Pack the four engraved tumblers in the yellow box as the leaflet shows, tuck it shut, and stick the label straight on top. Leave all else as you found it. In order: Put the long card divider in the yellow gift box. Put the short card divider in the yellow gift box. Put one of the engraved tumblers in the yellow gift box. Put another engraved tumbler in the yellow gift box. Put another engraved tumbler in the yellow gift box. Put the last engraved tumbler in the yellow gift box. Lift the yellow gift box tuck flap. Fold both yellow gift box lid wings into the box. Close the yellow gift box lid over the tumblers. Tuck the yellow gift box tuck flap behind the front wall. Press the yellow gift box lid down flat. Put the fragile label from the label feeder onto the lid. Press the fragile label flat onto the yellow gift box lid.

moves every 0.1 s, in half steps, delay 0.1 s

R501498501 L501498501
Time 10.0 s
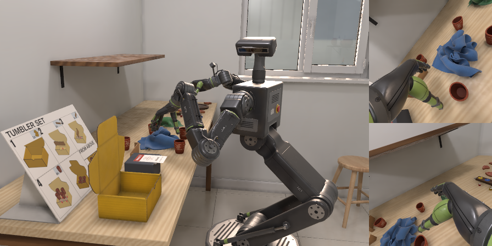C514 R506572707431558457442491581096t515488623i521606624m504606625r487607622l472604602e575564778 L481600618499600501586501448096t515512623i521394624m504394625r487393622l472396602e522606557

R501494501 L501494501
R501484501e500486500 L501484501e500486500
R501470501e500470500 L501468501e501472501
R501456501e500458500 L501456501e501458501
R501450501e499454499 L501448501e496450499
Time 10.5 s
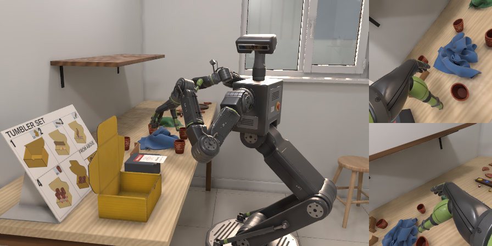C514 R506567707431558457442491581096t515488623i521606624m504606625r487607622l472604602e575561778 L481595618499600501586501448096t515512623i521394624m504394625r487393622l472396602e522602557

R501450501e499456499 L501448501e494452497
R501456501e499460499 L501456501e497458500
R501458501e500460500 L501460501e500462500
R501462501e500462500 L501462501e501464501
R503460503e500460500 L501458501e500460500
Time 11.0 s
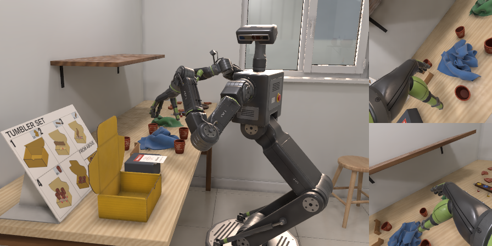C514 R506555707431558457442491581096t515488623i521606624m504606625r487607622l472604602e575549778 L481583618499600501586501448096t515512623i521394624m504394625r487393622l472396602e521590556

R504460501e500462500 L501458501e500460500
R503460500e499462499 L501460501e501462501
R501460501e499462499 L501460501e501464501
R501460501e500460500 L504458501e501462501
R501464501e500462500 L504462501e504464501
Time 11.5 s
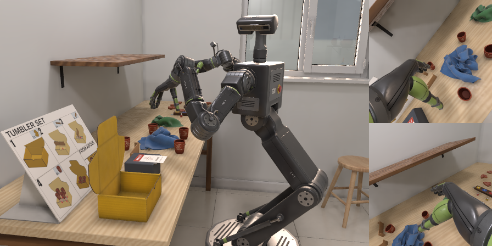C514 R506544707431558457442491581096t515488623i521606624m504606625r487607622l472604602e575538778 L481572618499600501586501448096t515512623i521394624m504394625r487393622l472396602e521579556

R504474501e500470500 L501474501e509474503
R504486501e500484500 L501486501
hold
hold
hold
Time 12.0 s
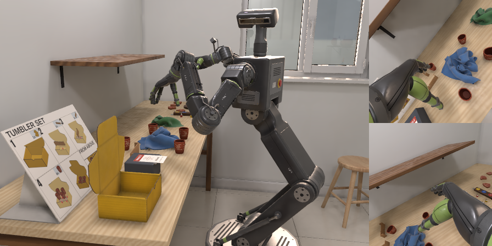C514 R506541707431558457442491581096t515488623i521606624m504606625r487607622l472604602e575532778 L481568618499600501586501448096t515512623i521394624m504394625r487393622l472396602e522574557

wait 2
Ri499500500m500495500r500499500
Ri497500500m500471496r500482501l500495503
Ri495500500m501446477r501452490l503467506
Ri495500500m502447460r502437461l507440489
Rm502468455r502455449l507442460
